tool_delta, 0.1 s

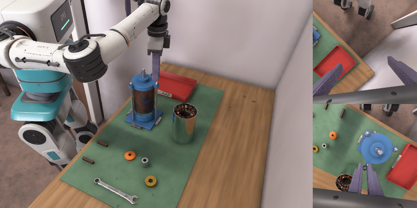R 10 478 721, 0 100 0, 10 0 99, 12. L -99 435 1133, 0 100 0, -50 0 86, 128. Base. Camera 737, 2 65 76, 100 -2 0

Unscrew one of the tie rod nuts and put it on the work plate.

R503488505500500518488 L500500500 B500500500
